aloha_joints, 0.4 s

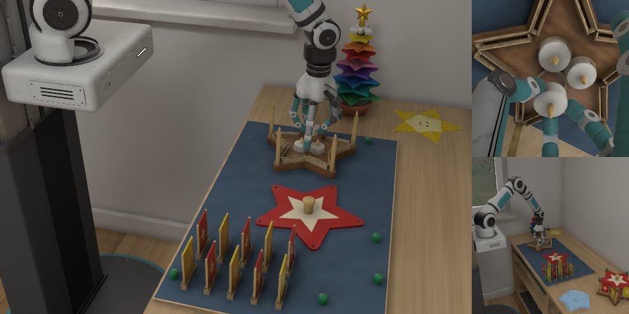R joints -27 49 94 0 37 -135, 566 255 839, -1 0 -100, -95 32 1, 30, tips 0 -22 146, 90 -29 145, 13 19 146, -14 19 147, -89 -29 145. Torso joints 725. Base. Camera 691 -1012 1561, -21 81 -54, 97 25 0
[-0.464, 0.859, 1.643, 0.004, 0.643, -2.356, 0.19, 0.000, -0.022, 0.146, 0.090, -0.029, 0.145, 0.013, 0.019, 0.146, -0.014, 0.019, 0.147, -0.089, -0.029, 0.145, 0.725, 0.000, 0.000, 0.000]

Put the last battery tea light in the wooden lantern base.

[-0.462, 0.879, 1.645, 0.013, 0.618, -2.379, 0.10, 0.000, -0.015, 0.143, 0.090, -0.029, 0.145, 0.009, 0.013, 0.143, -0.010, 0.013, 0.144, -0.090, -0.029, 0.145, 0.725, 0.000, 0.000, 0.000]
